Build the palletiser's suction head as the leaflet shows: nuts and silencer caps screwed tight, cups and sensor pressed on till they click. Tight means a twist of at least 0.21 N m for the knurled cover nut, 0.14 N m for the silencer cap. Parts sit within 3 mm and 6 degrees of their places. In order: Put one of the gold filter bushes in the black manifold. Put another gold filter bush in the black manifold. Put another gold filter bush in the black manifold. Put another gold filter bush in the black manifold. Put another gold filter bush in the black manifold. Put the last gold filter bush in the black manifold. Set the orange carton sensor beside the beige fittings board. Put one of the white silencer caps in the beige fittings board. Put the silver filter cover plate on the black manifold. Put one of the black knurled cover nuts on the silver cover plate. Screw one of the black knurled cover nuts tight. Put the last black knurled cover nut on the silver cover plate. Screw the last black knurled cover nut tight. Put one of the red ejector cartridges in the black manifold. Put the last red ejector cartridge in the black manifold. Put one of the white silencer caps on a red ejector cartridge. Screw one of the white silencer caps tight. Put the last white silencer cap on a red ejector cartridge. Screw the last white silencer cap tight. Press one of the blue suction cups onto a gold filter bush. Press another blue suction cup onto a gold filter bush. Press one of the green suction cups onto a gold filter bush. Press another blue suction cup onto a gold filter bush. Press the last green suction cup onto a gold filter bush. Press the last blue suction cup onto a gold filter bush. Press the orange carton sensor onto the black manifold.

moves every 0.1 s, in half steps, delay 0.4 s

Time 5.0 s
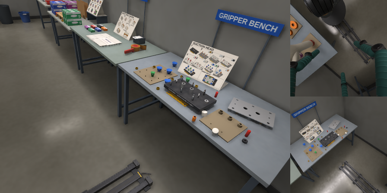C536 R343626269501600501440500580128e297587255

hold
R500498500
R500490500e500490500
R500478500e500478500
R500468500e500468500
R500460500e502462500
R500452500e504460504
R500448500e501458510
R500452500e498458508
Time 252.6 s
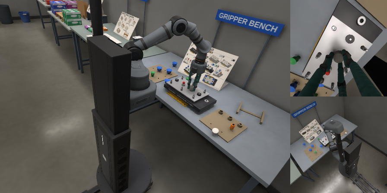C536 R597660510500600499529499404034e549555500

R498500500500490500509
R498498500500454500500
R502498500500414500500
R502500500500396500500
R502500500500394500500
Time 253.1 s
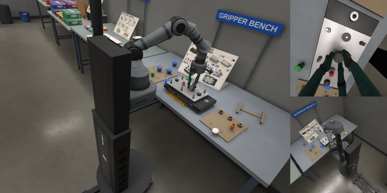C536 R597660510500600499519499402034e549555500

R500500500500394500500
R498500500500394500500
R502500500502394500500e492508496
R502500500502394500500
R498500500500394500500
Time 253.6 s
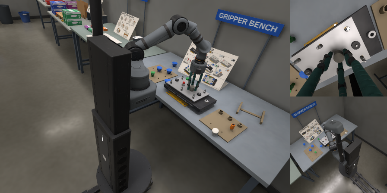C536 R597659511500600499581499441043e550553500

R500500500500394500500
R502500500500394500500
R500500500500392500500
R500500500500392500500
R500500500500394500500e502498500
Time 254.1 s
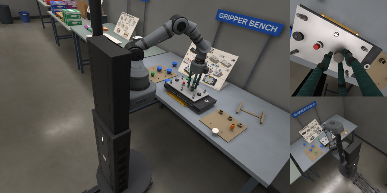C536 R597659510500600500593500538043e549553500

R500500500500396500500
R498500500500394500500
R500500500500392500500
R502500500500394500500
R500500500500394500500
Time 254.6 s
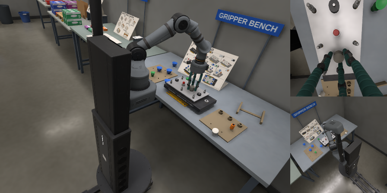C536 R597659511500600500517500599043e551551500

R500500500500402500486e500502500
R500500500500440500500
R498500500500488500500
R500500500500546500500
R500500500500594502500
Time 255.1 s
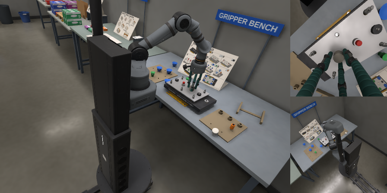C536 R597659511500600500425500566043e552549500

R500500500500612502500
R500500500500614500500
R500500500500616500500
R498500500500616500500
R498500500500616500492
